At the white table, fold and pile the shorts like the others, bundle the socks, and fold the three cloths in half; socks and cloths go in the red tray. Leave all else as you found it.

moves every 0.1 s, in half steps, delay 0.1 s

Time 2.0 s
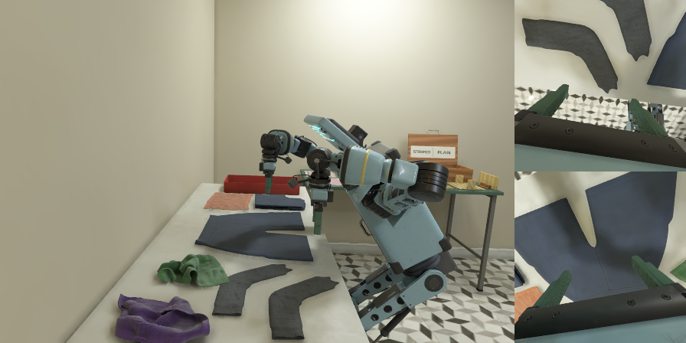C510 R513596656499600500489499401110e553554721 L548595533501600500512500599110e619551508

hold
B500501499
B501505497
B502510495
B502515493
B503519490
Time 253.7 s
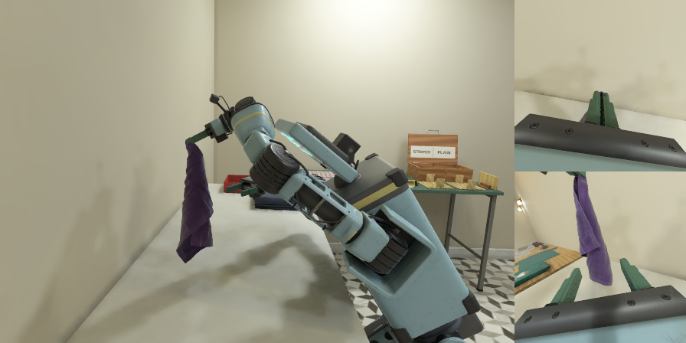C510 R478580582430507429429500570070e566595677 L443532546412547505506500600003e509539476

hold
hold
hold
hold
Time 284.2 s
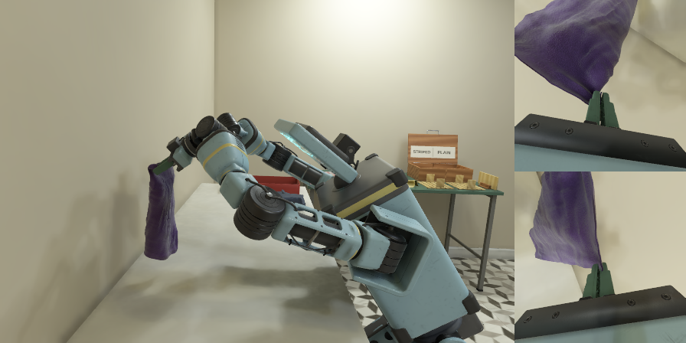C510 R428551571418557492442418505002e519554627 L424551523421556524498537407004e501560454

hold
hold
hold
hold
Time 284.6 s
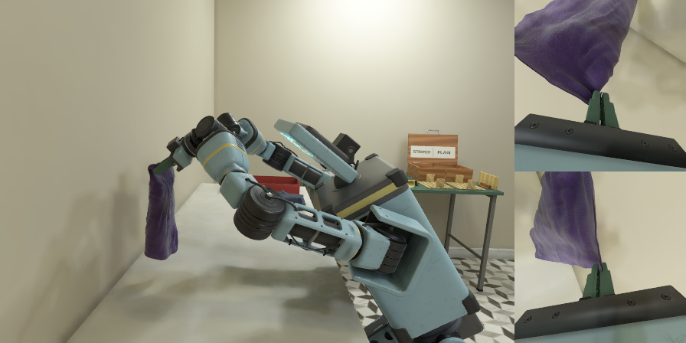C510 R428551571418557492442418505002e519554627 L424551523421556524498537407004e501560454

hold
hold
R505502506 L504502494501504493500
R510502506500502496500 L509504495504508487500
R513504507501502493500 L509506495505510484500
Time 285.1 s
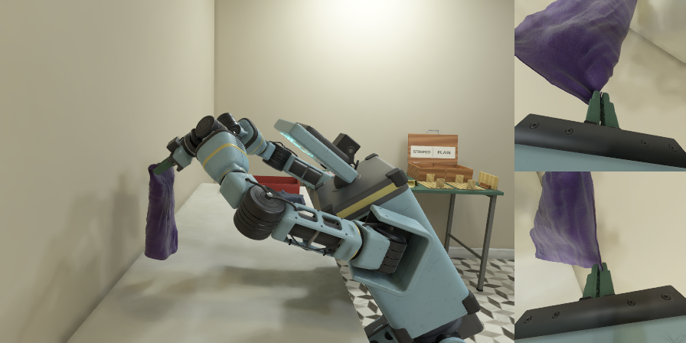C510 R429551571418557492442418505002e519554628 L425551523422558525498537407004e501560454

R513504504501502493500 L509506495505512484500
R514504506501502493500 L512508496504514482500
R516504505501502493500 L513508495504514482500
R519504506500502491500 L514506497505516479500
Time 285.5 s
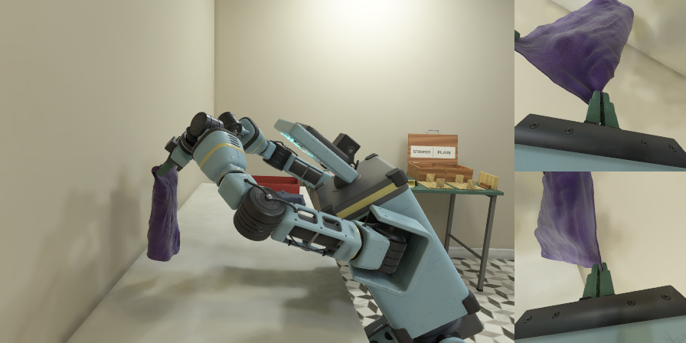C510 R431552571421561493438422505002e519553627 L427552524433566534493541409004e501561454

R521504505502502490500 L517506498506518477500
R521506505502502490500 L519508497508518476500
R521508505501502488500 L521508496508520476500
R521506505501504488500 L521508496507522474500
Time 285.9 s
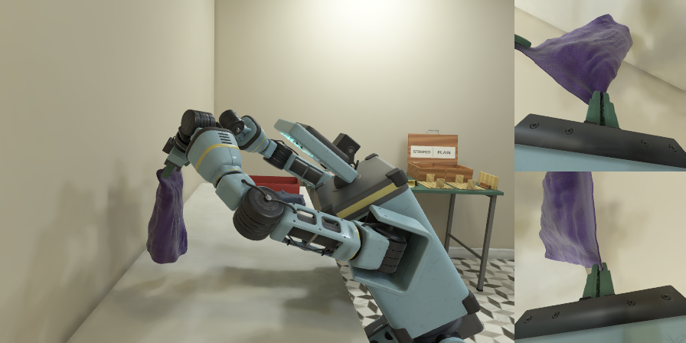C510 R436553571426566494433426505002e520552627 L431554524449573546489547412004e500561455

R522506504501504488500e507488501 L521506496507520474500
R523506506501502488500 L521506498507520474500
R523506506501502488500 L521506498508520476500
R521506505502502490500 L521506498508520476500
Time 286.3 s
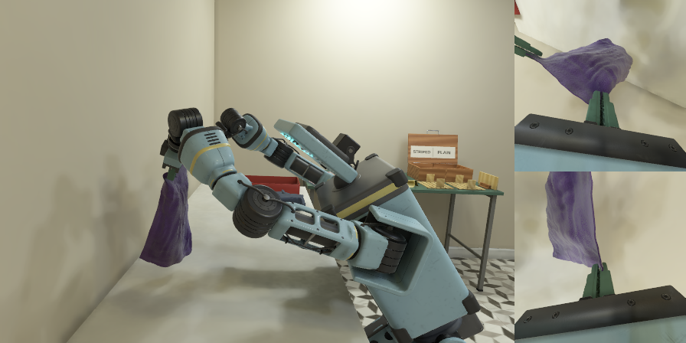C510 R440555571431572496427431506002e521550627 L436555524472578556485554417004e500561459

R520506503502502490500 L518506495506520477500
R520504503502502490500 L518504495505518479500
R518504504500502491500 L518502495506516481500
R515504503500502491500 L516500496506514481500
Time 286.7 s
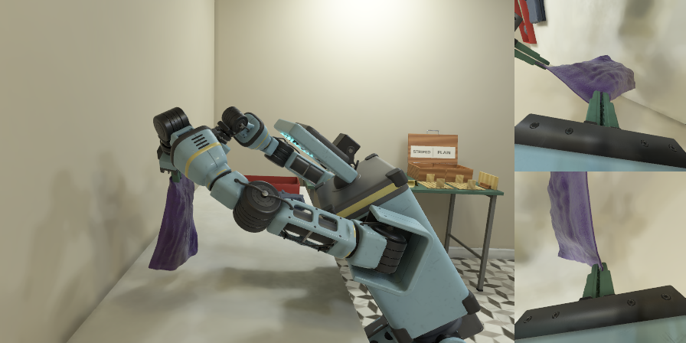C510 R444556572437577497423437506002e521550627 L440556524494578562483561422004e499560464

R515504503500502491500 L514502497505514484500
R513502504501502493500 L514502497504514487500
R513502503502502495500 L513500495504512487500
R508502503 L509500495503508492500
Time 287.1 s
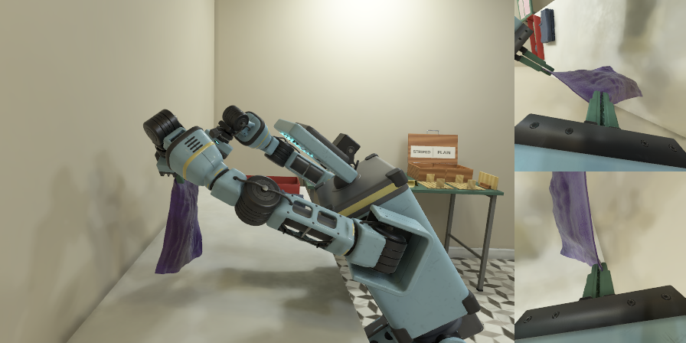C510 R447557572441581498419441507002e521549627 L443557524510575565483566427003e500557470

R504500503499500498500
R502500504499500498500 L499498498500500500500
L499498498
hold
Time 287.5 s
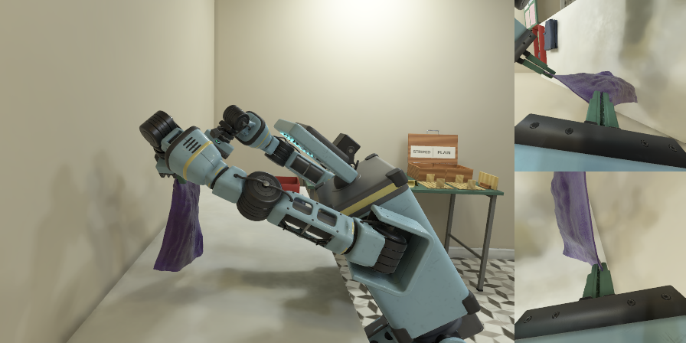C510 R448557572442582498419442507002e521549627 L444557524515574565483567428003e501556473

hold
hold
L498500496
hold
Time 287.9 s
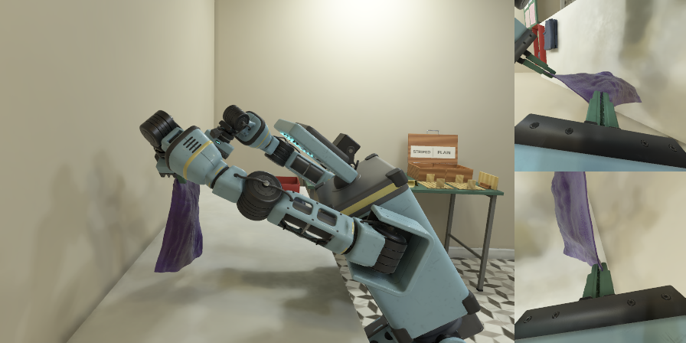C510 R448557572442582498419443507002e521549627 L444557524515574565483567428003e500556473

hold
hold
hold
hold
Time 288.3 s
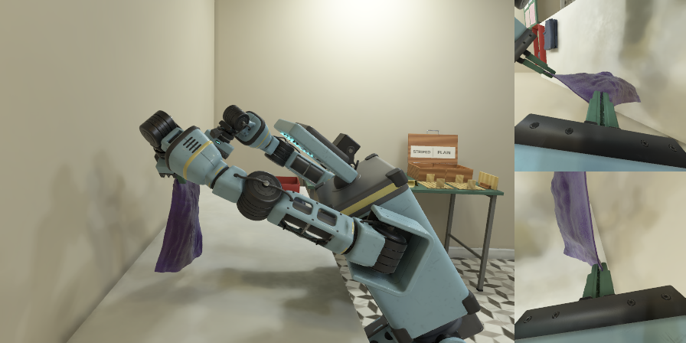C510 R448557572442582498418443507002e521549627 L444557524515574565483567428003e500556473

hold
hold
hold
hold
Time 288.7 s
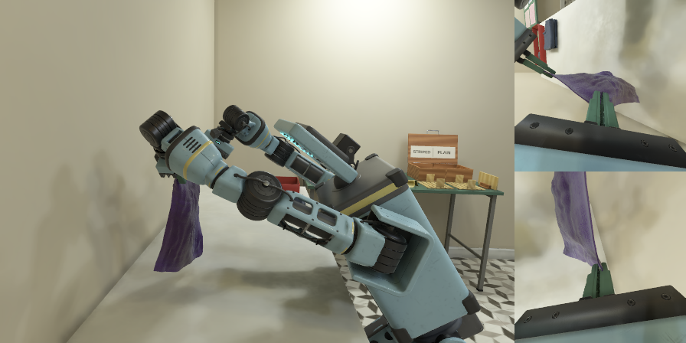C510 R448557572442582498418443507002e521549627 L444557524515574565483567428003e500556473

hold
hold
hold
hold
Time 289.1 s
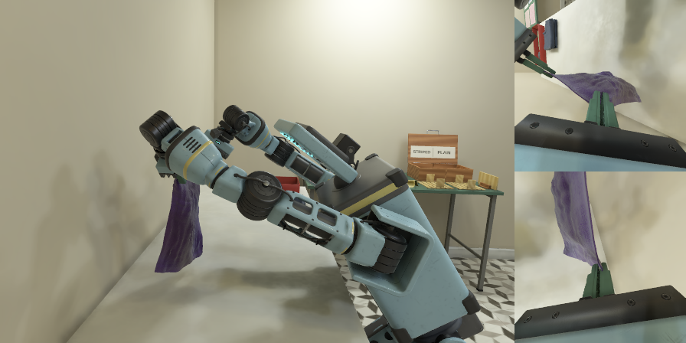C510 R448557572442582498418443507002e521549627 L444557524515574565483567428003e500556473

hold
hold
hold
hold
hold
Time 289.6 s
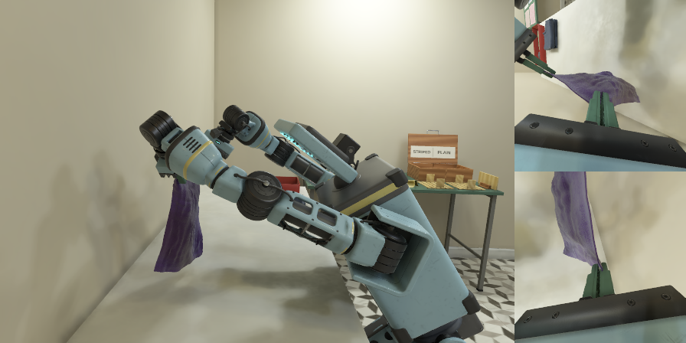C510 R448557572442582498418443507002e521549627 L444557524515574565483567428003e500556473

hold
hold
R503516501501500497500 L501514497500504500500
R507530501499500494500 L505530497500506500500
R512536501498500492500 L510536497498506501500
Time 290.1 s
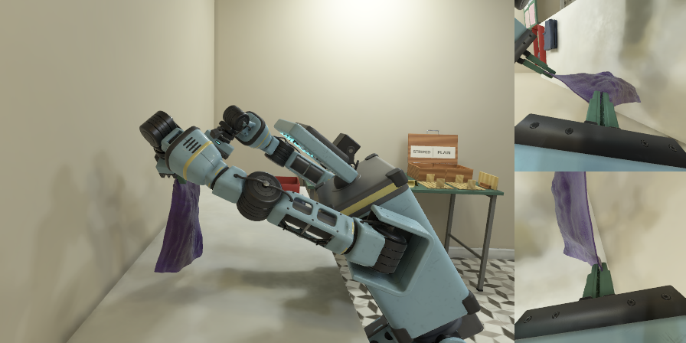C510 R449558571443582498418443507002e521549627 L445558524516574565483567428003e500557473

R515534499498500492500 L514534497498508501500
R522532500500500491500 L522530495496508502500
R530532501500502491500 L529530494495510503500e495530460
R536532500500500491500 L533530494495510503500e500522453
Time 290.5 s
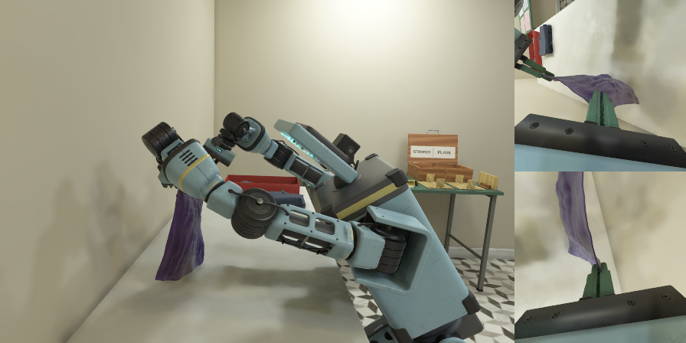C510 R452566571447585498415448508002e520553629 L448566524519576562479565427003e497566465

R539532498499500489500 L536530495495510503500
R538534499499500489500 L538534494493510504500
R538536499500500491500 L536534495493510504500e508516458
R540540500500500491500 L538538494493510504500
